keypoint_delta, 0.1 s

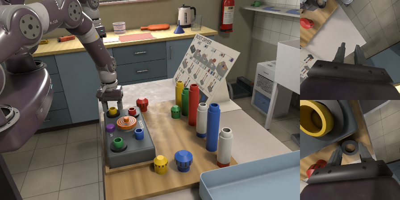R -192 502 861, 0 100 0, -100 0 6, 52. L -263 286 1060, 0 100 0, -79 0 61, 30. Base. Camera 538, -3 46 89, 100 7 0

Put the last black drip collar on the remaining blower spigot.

R500497499494500501504500500
